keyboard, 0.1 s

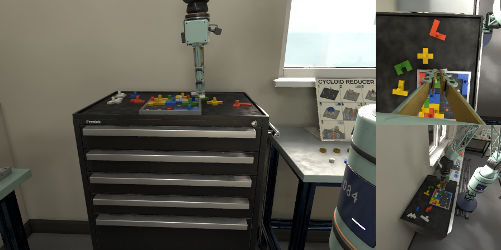R 49 151 952, 6 100 2, -15 3 -99, 11. Base. Camera 232, 0 31 95, 100 0 0

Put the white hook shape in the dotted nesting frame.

> a5 f2 s11 e3 x11
